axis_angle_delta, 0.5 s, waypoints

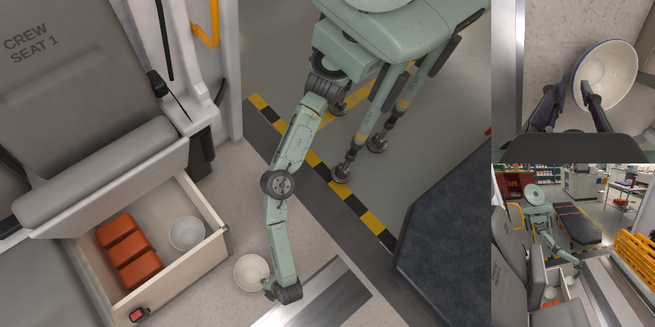R 709 330 71, 9 -33 -94, 23 -91 34, 27. Camera 869 437 1524, -26 -36 -90, -80 60 -1

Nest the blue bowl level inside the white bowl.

position: 0.0 0.0 0.0; rotation: 0.37 -0.57 0.73 0.1; gripper: 0.0
